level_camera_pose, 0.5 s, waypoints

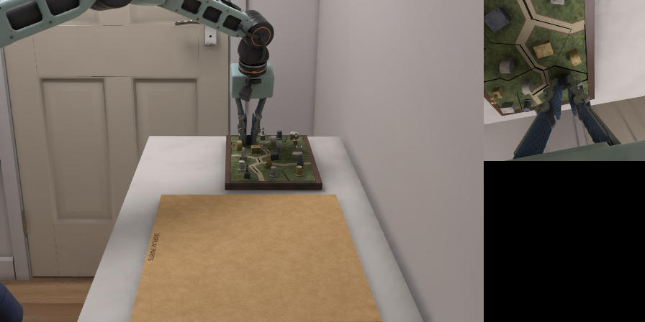R 19 508 1510, -4 95 30, -100 -1 -9, 11. Base. Camera 553, 0 36 93, 100 -1 0
R505627628496595530400499491011 B500500500

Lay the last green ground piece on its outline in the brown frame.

R505627628496595530400499491026
